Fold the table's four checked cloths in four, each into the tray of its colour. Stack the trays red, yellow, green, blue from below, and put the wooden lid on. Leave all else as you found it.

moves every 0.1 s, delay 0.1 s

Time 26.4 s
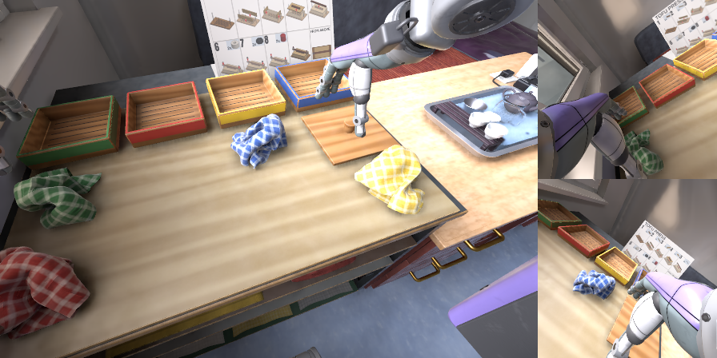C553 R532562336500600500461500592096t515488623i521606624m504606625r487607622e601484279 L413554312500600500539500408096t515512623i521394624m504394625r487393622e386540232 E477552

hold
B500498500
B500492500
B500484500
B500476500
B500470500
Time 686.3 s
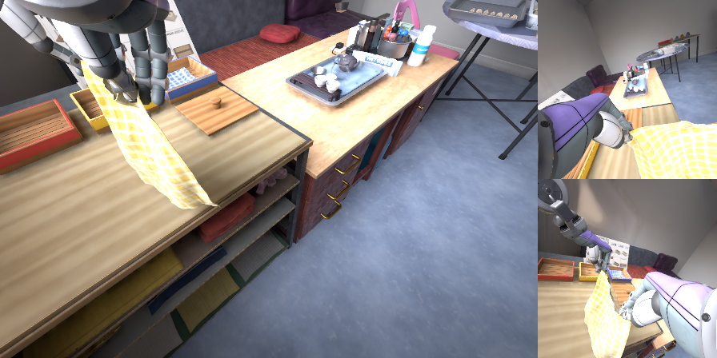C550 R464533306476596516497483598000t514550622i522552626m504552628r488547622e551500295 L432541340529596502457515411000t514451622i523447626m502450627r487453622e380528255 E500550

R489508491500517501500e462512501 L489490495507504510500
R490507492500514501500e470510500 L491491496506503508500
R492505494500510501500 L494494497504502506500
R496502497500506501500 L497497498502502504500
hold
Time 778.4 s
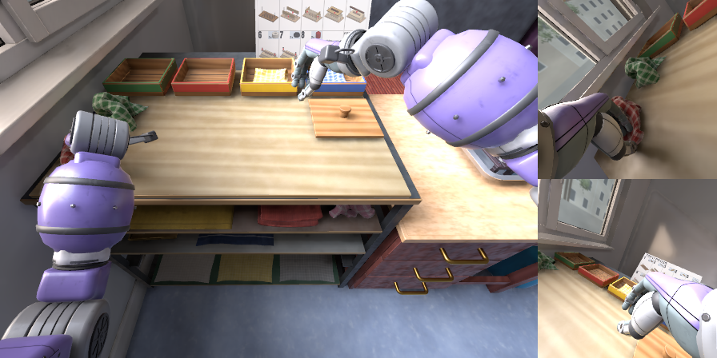C550 R518565368468592524481469593021t515529625i521565625m504564625r487565622e591552284 L402602346467594503567526431017t515469624i521437625m504437625r487437622e431595260 E500550

L499501500t500496500i500505500m500505500r500506500
Lt500497500i500505500m500505500r500506500
L499501500t500497500i500506500m500505500r500506500
Lt500497500i500506500m500505500r500506500
L500501500t500497500i500506499m500505500r500506500
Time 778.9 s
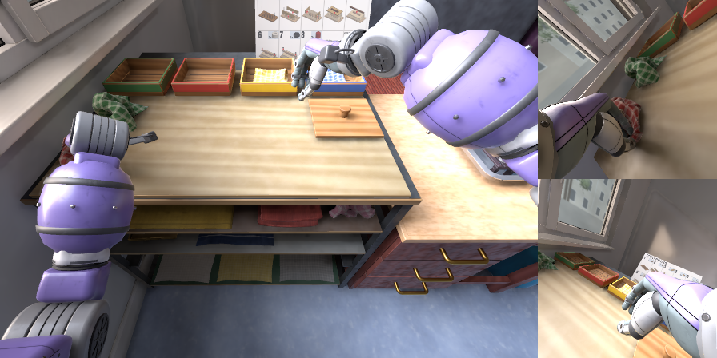C550 R518565368468592524481469593021t515529625i521565625m504564625r487565622e591552284 L402602346467594503567525431003t515464624i521445626m504445625r487446622e431595260 E500550

L500502500t500496501i500506499m500505500r500506500
Lt500496500i500506498m500505499
Lt500495500m500504500
Lt500493500
hold
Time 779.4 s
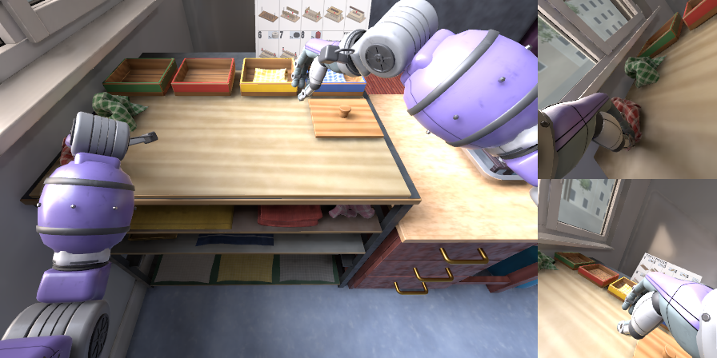C550 R518565368468592524481469593021t515529625i521565625m504564625r487565622e591552284 L402602346467594503567526431000t514460625i521452625m504452625r487453622e431595260 E500550

Lt501493499i500501500
L499502500t503480492i498510496m501507496
Lt505464483i497519491m501511494
Lt507455473i496526486m501515491
L500500500m501515491
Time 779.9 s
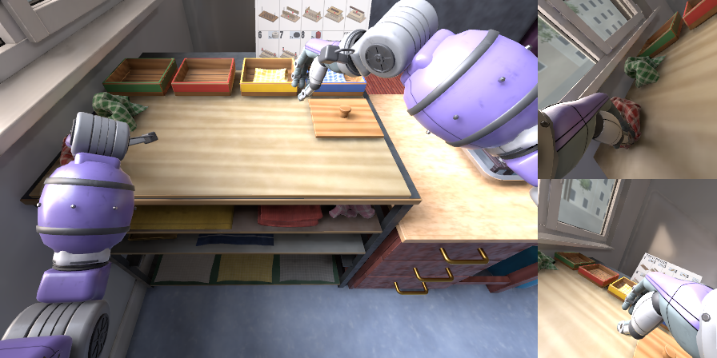C550 R518565368468592524481469593021t515529625i521565625m504564625r487565622e591552284 L402603346467594503567525431000t513456625i521450625m505451626r487453622e431595260 E500550

L500500500t507461477i496524487m501514491
Lt506470484i497519490m501512493
Lt505478490i497515493m501509495
Lt504481492i498512494m502508496
hold
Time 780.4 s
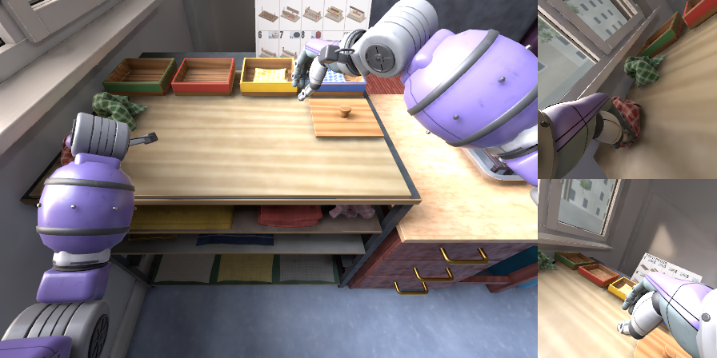C550 R518565368468592524481469593021t515529625i521565625m504564625r487565622e591552284 L402603346467594503567525431000t513452624i522451625m502452626r487453622e431595260 E500550

Lt504481492
Li495509496
L500498500
L500494500
L500489500t503479490i495513494m500510494
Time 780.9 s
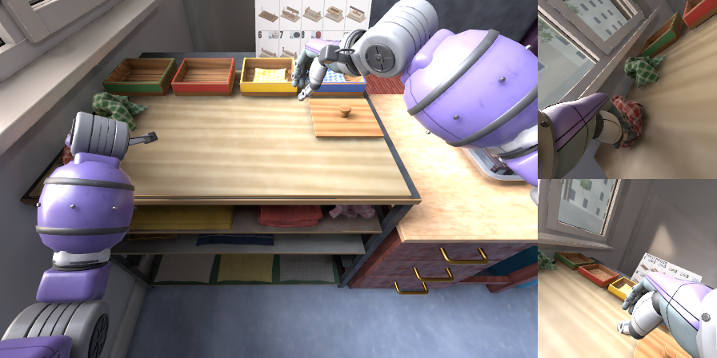C550 R518565368468592524481469593021t515529625i521565625m504564625r487565622e591552284 L402602346467594503567525431000t514452624i524453625m505451627r487453622e431595260 E500550

L500485500t504474488i496516493m500511494
L500484500501500500500t505470485i495518491m501512493
L500484500502501500500t506467482i495519490m502513493
L501484499503503500500t503506501i500496501m502498499r500496500
L503484498504505500500
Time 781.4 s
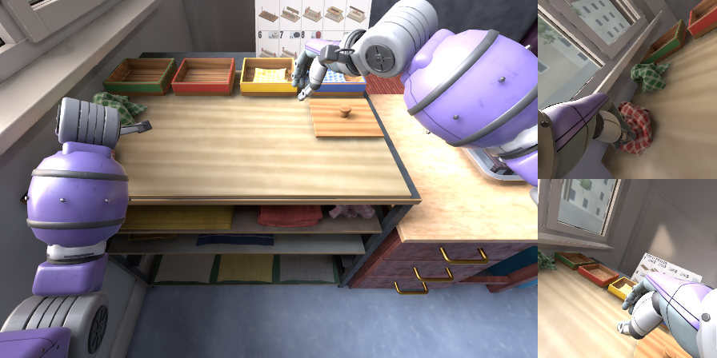C550 R518565368468592524481469593021t515529625i521565625m504564625r487565622e591552284 L402595346467594505567527430000t512450623i521454624m502451626r487453622e430594262 E500550

L506485497505506500500t502506500i501496501m501499499
L509486496506506500500t502498498i501501500m501503498
L511487496506506500500t502493496i501504499m500504498
L512487496506506500500t502497499i500501500m500503499
L511489496505505500500t500504501i500497501m500501500
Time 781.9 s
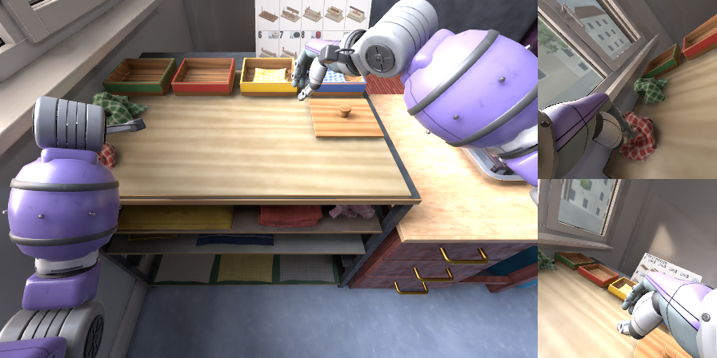C550 R518565368468592524481469593021t515529625i521565625m504564625r487565622e591552284 L406587345468593517559534427000t513451622i523453625m503448626r487449622e430595259 E500550

L509492497503504500500t500505501i500496501
L506496498502503500500i501496501m501500500
Lt500503500i501497501m500500499
Lt500502500m499500500
Lt500501500i502497501m499500500
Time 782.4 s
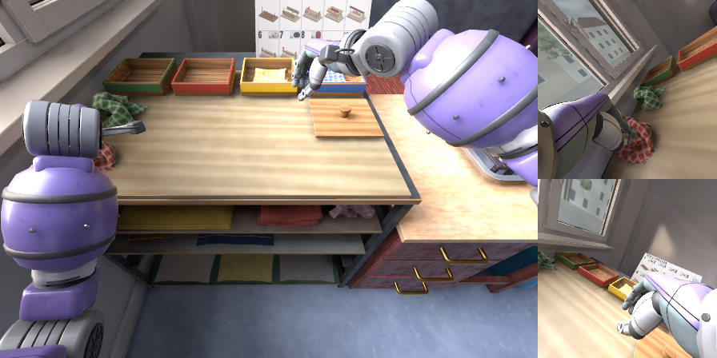C550 R518565368468592524481469593021t515529625i521565625m504564625r487565622e591552284 L410584344469592523555537425000t512454622i523453625m503448626r487449622e430596257 E500550

Lt500501500i502497501
L498500501499500499500t500504500i502495501m500499500r500498500
L496501503498501499500t500511502i502489503m500493501r500492500
L493502505497501498500t499518502i502484503m500488501
L491503506495502497500t500516502i501486501m500488500r500489500
L489504506495502496500t501510501i500488501m501492500r500492500
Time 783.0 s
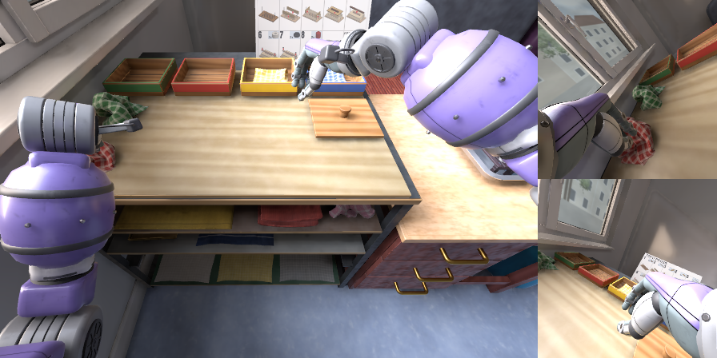C550 R518565368468592524481469593021t515529625i521565625m504564625r487565622e591552284 L408584345471593521555535424004t512463623i525445627m502442627r487443622e429595258 E500550

L489505506495502496500i499491499m501497499
L491506506495502496500t502501500i498497498
L492505505495502496500t501500500m501500499
L493506504495502496500i498502499
L494507503495502496500t501499501
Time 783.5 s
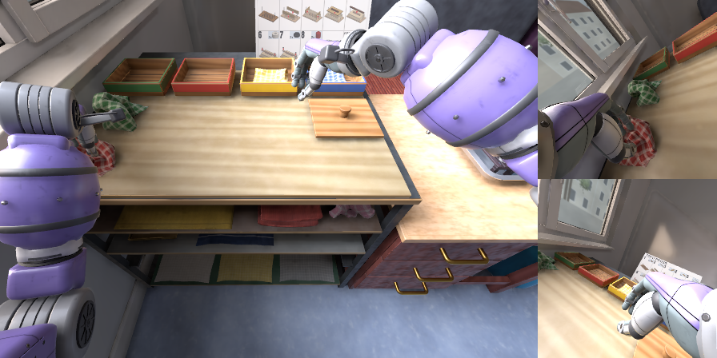C550 R518565368468592524481469593021t515529625i521565625m504564625r487565622e591552284 L404587348478596514554524420022t513472624i523434626m503435626r487435622e426592263 E500550

L495507503495502497500
L495508503495502498500t502499501i499500500m500501500
L496509502496502498500
L497510502496501497500
L497511502496501497500
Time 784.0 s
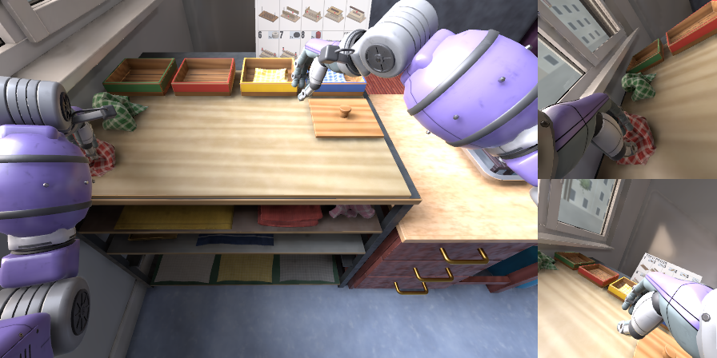C550 R518565368468592524481469593021t515529625i521565625m504564625r487565622e591552284 L401591349484599505552513416020t515471625i521435626m504435625r487435622e425590265 E500550

L497511501497502498500
L498510501497502498500
L499508500497501498500
L500505500
L500502500
